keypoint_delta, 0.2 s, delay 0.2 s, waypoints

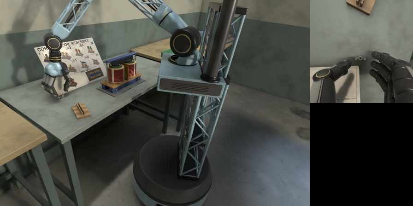R -520 556 966, -4 100 -6, -59 -7 -80, 52, tips 0 -39 176, 30 37 178, 0 37 178, -30 37 179. Base. Camera 1394, 4 53 85, 100 -8 0

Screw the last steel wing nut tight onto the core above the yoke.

R503516501501500502494498496t500500501i500500500m500501500r500500500 B500500499
